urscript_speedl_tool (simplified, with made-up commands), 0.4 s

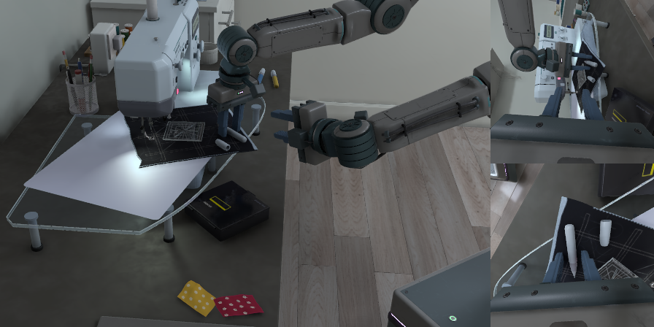R -25 715 1333, -8 99 8, -75 0 -66, 31. L 79 610 1156, -59 23 77, 18 97 -16, 34. Camera 821, 1 52 85, 100 -2 0

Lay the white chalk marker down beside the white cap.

right: speedl(in_tool([0.009, -0.020, -0.106, 0.00, 0.01, 0.00]), a=5)
right: rq_move(177)
left: speedl(in_tool([0.000, 0.000, 0.000, 0.00, 0.00, 0.00]), a=5)
left: rq_move(177)
